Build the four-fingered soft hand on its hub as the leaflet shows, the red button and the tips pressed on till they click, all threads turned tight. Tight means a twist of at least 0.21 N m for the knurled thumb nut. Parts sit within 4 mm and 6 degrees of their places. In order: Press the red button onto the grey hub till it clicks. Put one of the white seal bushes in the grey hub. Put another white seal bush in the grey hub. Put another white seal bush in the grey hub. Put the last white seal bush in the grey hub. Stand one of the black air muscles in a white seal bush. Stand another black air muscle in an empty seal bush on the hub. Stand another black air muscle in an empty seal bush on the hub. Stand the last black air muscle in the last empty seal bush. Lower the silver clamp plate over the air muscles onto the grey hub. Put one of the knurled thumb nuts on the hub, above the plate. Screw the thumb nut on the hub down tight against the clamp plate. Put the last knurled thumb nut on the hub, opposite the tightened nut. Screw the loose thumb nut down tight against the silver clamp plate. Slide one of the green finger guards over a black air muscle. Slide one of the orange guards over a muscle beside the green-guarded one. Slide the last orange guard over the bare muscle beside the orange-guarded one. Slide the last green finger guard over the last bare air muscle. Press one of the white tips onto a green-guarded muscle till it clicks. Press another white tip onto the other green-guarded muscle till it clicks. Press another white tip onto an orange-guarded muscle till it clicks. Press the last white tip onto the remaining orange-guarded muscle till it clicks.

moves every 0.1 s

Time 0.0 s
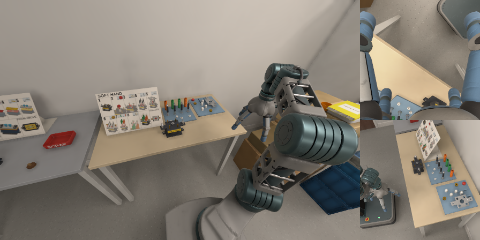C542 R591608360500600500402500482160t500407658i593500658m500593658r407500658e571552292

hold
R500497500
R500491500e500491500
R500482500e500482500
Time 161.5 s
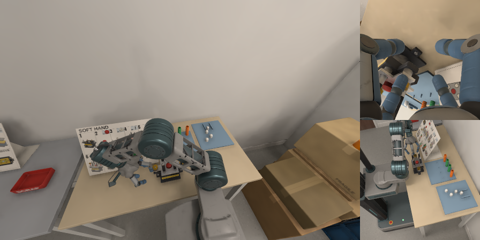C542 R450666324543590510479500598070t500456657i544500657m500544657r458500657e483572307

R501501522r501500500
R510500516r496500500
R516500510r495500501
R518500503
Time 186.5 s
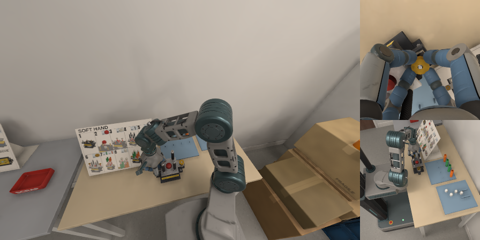C542 R466661329500600500460500592023t500480656i521500656m500522657r478500657e524557311

R500499501500521500500t500523487i467500478m500464477r535500477
R500499501500526500500t500524486i466500477m500464475r535500476e502503499
R501499501500524500500t500524486i465500476m500462474r537500475
R501499501500515501500t500527483i462500472m500459470r540500471
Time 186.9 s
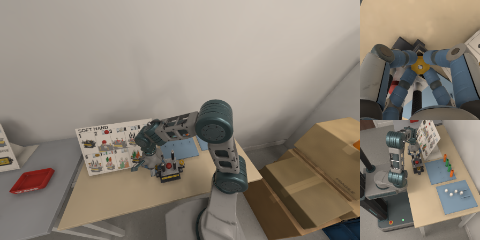C542 R466661329500600500492500600021t500481656i520500656m500521656r480500656e525558311

Rt500528482i460500469m500458468r540500469
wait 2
Rt500520488i470500480m500469480r530500480
Rt500506497i491500495m500490495r509500495
Rt500499500i501500500m500501500r499500500
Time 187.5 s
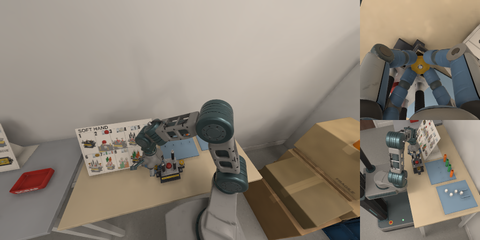C542 R466661329500600500496500600022t500480656i521500656m500522656r479500656e525558311

R500499500t500497500i503500500m500503500r497500500
Rt500494500i505500500m500505500r495500500
Rt500492500i508500500m500508500r492500500
Rt500492501i507500501m500506501r493500501
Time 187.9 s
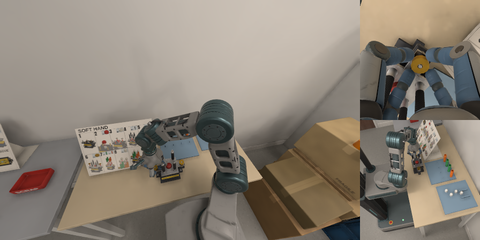C542 R466661329500600501497499600036t500473657i527500656m500528657r473500656e525558311

Rt500496501i504500501
R500500500500495500500
R500500500500477500500
R500500500500463500500
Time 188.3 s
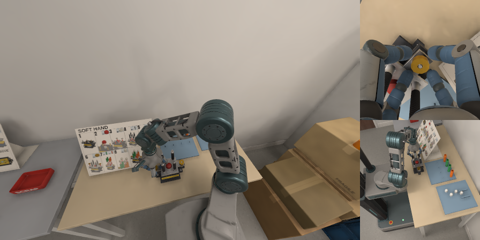C542 R466661329500600500475500597041t500470657i530500657m500530657r470500657e525557311

R500500500500473499500
R500500500500490499500
R500500500500498500500
hold
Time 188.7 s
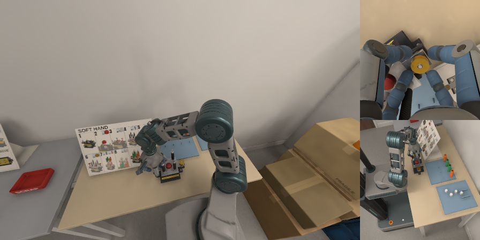C542 R466661329500600500459500591041t500470657i530500657m500530657r470500657e525557311

hold
Rt500505500i495500500m500495500r504500500
hold
Rt500505500i495500500m500495500r504500500
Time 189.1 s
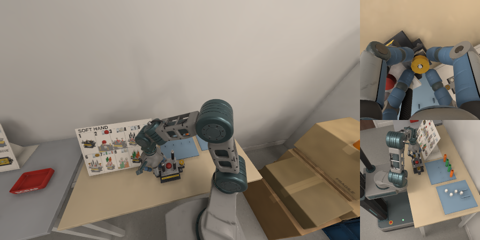C542 R466661329500600500459500591033t500475657i526500657m500526657r473500657e525557311

Rt500505500i495500500m500495500r504500500
Rt500505500i495500500m500495500r504500500
Rt500505500i495500500m500495500r504500500
Rt500500499i500500499m500500499r504500501
Rt500507496i489500495m500489495r509500496
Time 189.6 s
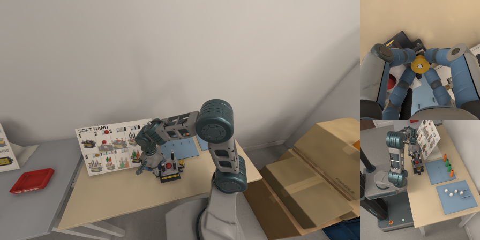C542 R466661329500600500459500591028t500477658i523500658m500524658r477500658e525557311

Rt500519490i472500484m500471484r526500485
Rt500528483i460500472m500459472r538500472
R500499500500503500500t500523488i467500479m500466479r531500480
R500499500500512500500t500522488
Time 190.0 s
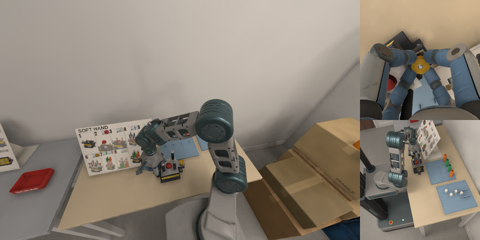C542 R466661329500600500463500593023t500480656i521500657m500522657r479500657e525557311

R500499500500521500500t500524486i464500475m500462475r534500477
R500499500500525500500t500527484i460500472m500459471r538500473
R500499501500524500500t500528482i457500467m500455466r541500469
R500499500499515500500t500525485i461500472m500459471r537500473
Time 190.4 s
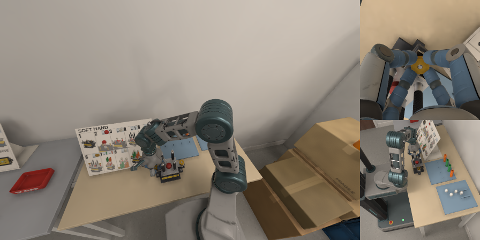C542 R466661329500600500495500600021t500481656i519500656m500521657r480500656e525557311

Rt500521488i468500479m500466477r532500479
R501499500500501500500t500524486i464500475m500462473r535500475
Rt500527484i461500471m500459469r539500471
Rt500528483i459500469m500457467r541500469
Rt500520489i469500480m500467479r531500480
Rt500506497i490500495m500490495r510500495
R501498500t500499500i501500500m500501500r499500500
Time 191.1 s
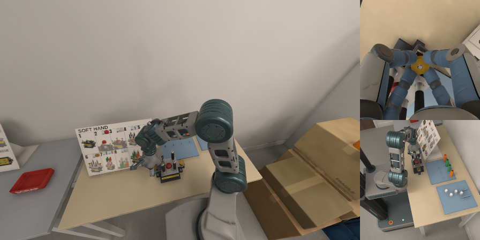C542 R466661329500600500496500600021t500481656i520500656m500521657r479500656e525557311

R501497500t500497500i503500500m500503500r496500500
R500496500t500495500i505500500m500505500r494500500
R500492500t500486500i513500499m500513499r486500500
R500485500t500487501i513500500m500511500r490500501
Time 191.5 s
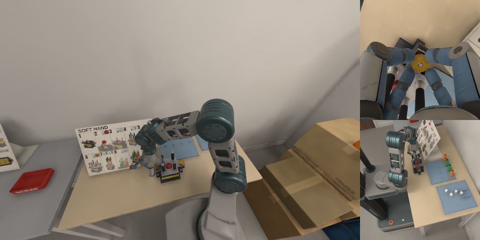C542 R466659329500600500497500600034t500474656i526500657m500527657r473500656e526557311

R500473500t500491501i509500501m500508500r493500501
R500461501t500498501i503500501
R501453502500499500500
R501449505500498500500r499500500
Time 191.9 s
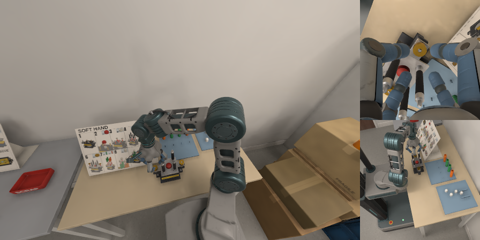C542 R466644329499600500496500600050t500466657i535500657m500535657r466500657e532554309

R502449512500495499500
R505453520500492499500
R508464531500488499500
R510478541500485499500
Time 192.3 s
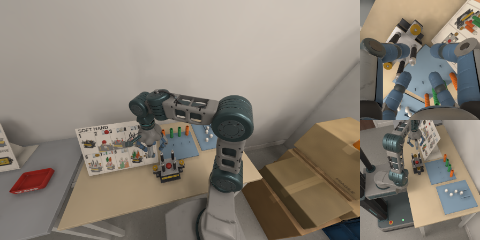C542 R468624337499600500485500599050t500466658i535500658m500535657r465500657e535553310

R511497547500483499500
R512512549500482499500
R512519549501482500500
R512522549501482500500
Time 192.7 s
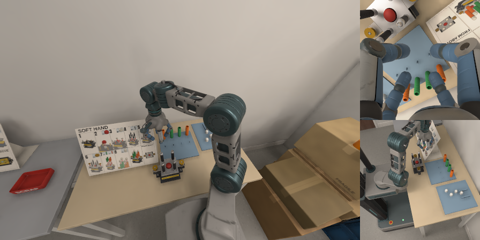C542 R473626357500600499460501592050t500466658i535500658m500535657r465500657e532555316

R512523548501482500500e492513524
R511524548501482500500
R512524548501482500500
R511524548501482500500
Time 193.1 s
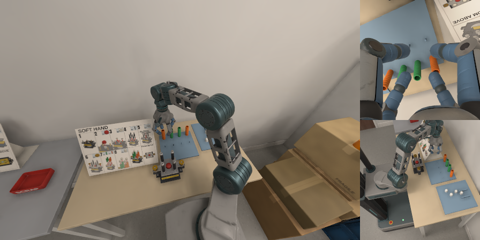C542 R477636378500600499438501578050t500466658i535500658m500535657r465500657e528561328

R511525548501482500500
R511526546501483500500
R510526542501484500500
R508524535502487500500
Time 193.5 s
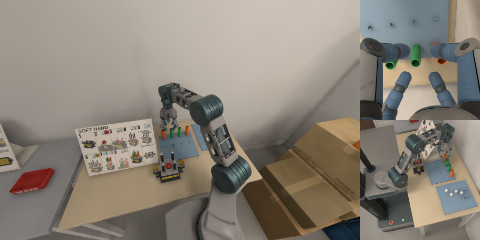C542 R482647397500600499420501560050t500466658i535500658m500535657r465500657e524569340

R505519523502491500500
R503513512501495500500
R501507505
hold
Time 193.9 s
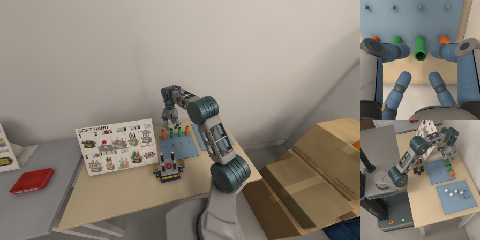C542 R484653404500600500415500553050t500466658i535500658m500535657r465500657e523573345

hold
R500501499t500501500i499500500m500499500r501500500
R499505500t500505500i495500500m500496500r505500500
R499511500t500505500
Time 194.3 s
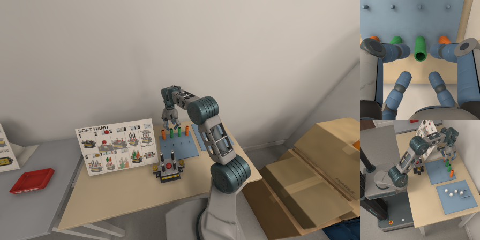C542 R484653404500600500415500553048t500467658i533500657m500534657r466500657e522574345

R499519500t500505500i495500500m500496500r505500500
R500524500t500505500i495500500m500496500r505500500
R500521500t500505500i495500500m500496500r505500500
R500515499t500505500i495500500m500496500r505500500
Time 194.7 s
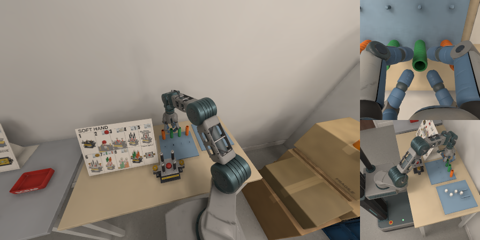C542 R483662404501600500415501553036t500474658i527500658m500529657r473500657e521576346

R500507499t500505500i495500500m500496500r505500500
Rt500505500i495500500m500496500r505500500
Rt500505500i495500500m500496500r505500500
Rt500505500i495500500m500496500r505500500
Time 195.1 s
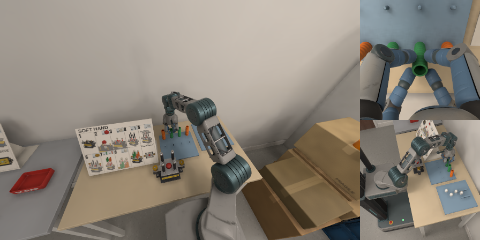C542 R483664403500600500415500553026t500480658i522500658m500525657r478500657e521576346

Rt500505500i495500500m500496500r505500500
Rt500501500i499500500m500496500r500500499
Rt500504498i495500497m500496498r505500497
Rt500510494i484500492m500486493r516500492
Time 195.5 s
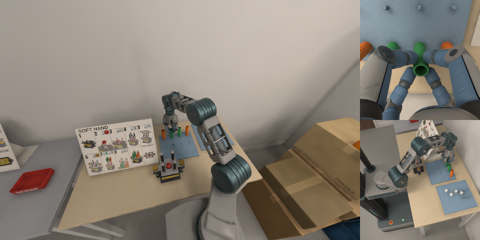C542 R483664403500600500415500553021t500482658i520500658m500522657r480500657e521576346

R500499500t500517491i475500486m500477488r525500487
R500494500t500518490i473500484m500475486r527500485
R500487500m500475486
R499477497e504495494
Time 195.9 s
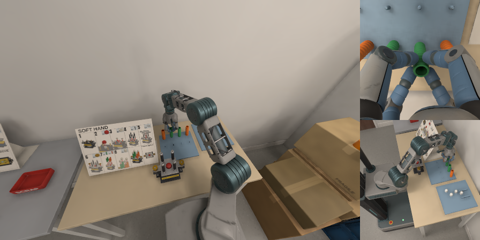C542 R483660403500600500415500553018t500484657i519500657m500521657r481500657e522575346

R499468491
R498463480
R496462470
R495464463
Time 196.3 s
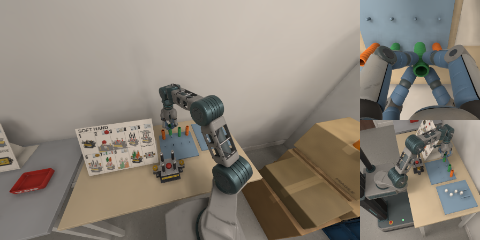C542 R482645394500600501415500553018t500484657i519500657m500521657r481500657e525569338

R495466460
R495467458
R495468458499500500500
R495470457
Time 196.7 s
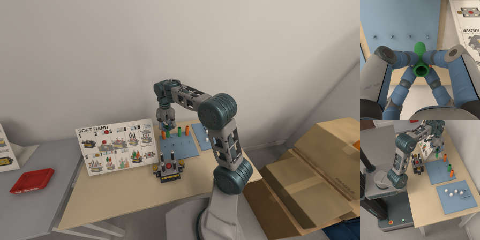C542 R480632378500600501415499553018t500484657i519500657m500521657r481500657e530560326

R495471457
R495471456
R494472455
R494473455
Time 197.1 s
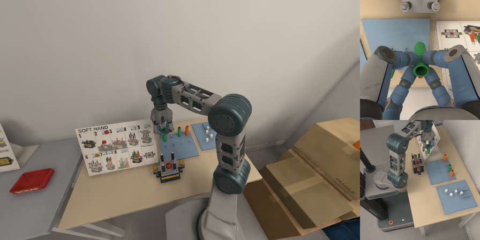C542 R478619358500600501415499553018t500484657i519500657m500521657r481500657e536555315

R494476455
R494482456
R495489461
R497499474
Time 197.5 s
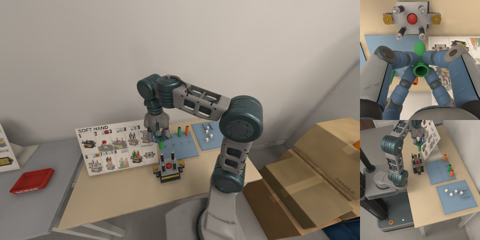C542 R476612340500600501415499553018t500484657i519500657m500521657r481500657e540553308

R498506487
R499506496
hold
hold
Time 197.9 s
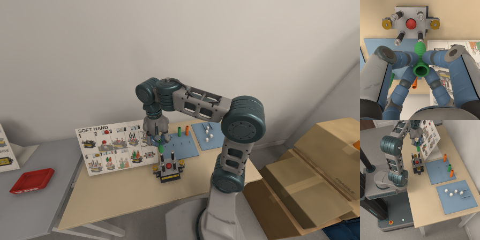C542 R476614338500600500415500553018t500484657i518500657m500521657r481500657e541552308

hold
hold
R499504500
R498508500
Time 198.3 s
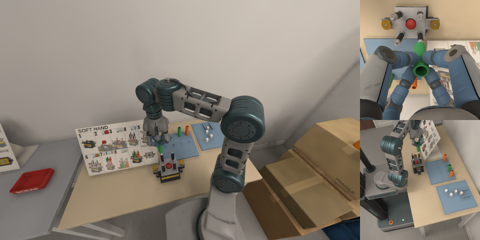C542 R476615338500600500415500553018t500484657i518500657m500521657r481500657e541552308

R498512501
R500513500
R500514500t500516491m500475485
R500515500
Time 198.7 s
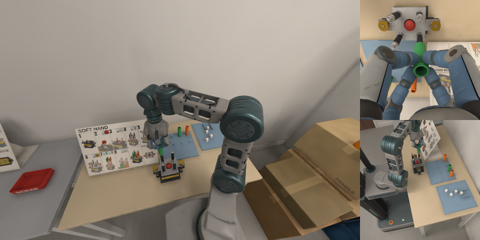C542 R475620339500600500415500553018t500484657i518500657m500521657r481500657e541553308

R501522500
R501528500
R501532500
R501533500
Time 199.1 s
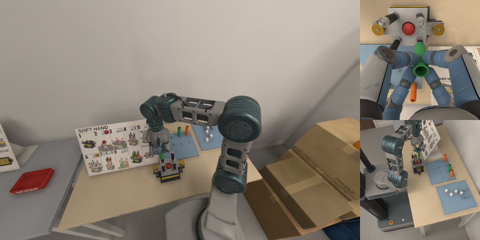C542 R475633339501600500415500553018t500484657i518500657m500521656r481500657e540553309

R501529500
R501523500
R500517500
R500512500
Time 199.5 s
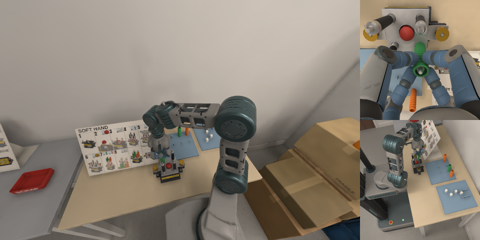C542 R476643339500600500415500553018t500484657i518500657m500521656r481500657e538554310

R500507499
hold
R500500500
hold
Rt500512494i480500489m500481490r520500490
Rt500504498i493500497m500493497r507500497
R500499500t500499500i501500500m500501500r499500500
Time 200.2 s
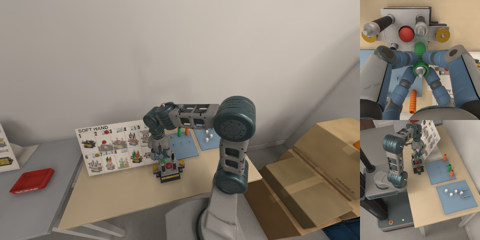C542 R476644339500600500415500553020t500483657i519500657m500521657r481500657e537554310

Rt500497500i503500500m500503500r497500500
R500498500t500495500i505500500m500505500r495500500
R500492500t500483500i515500500m500516500r484500500
R500485500i514500500m500514500r486500500
